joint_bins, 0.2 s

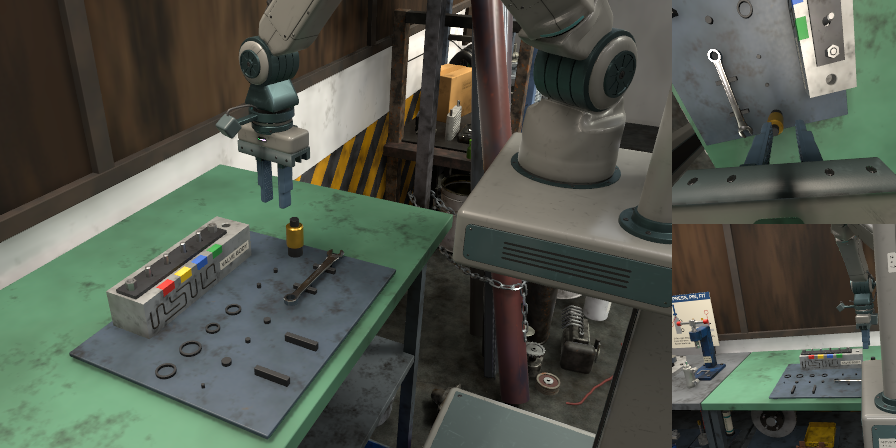R joints -60 44 -43 114 47 41 85, 473 220 126, 0 0 -100, 99 -15 0, 28. Torso joints 592. Base. Camera -16 968 556, 40 -79 -47, -89 -45 0

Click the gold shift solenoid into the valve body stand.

137 120 140 140 120 116 84 65 128 128 128 128
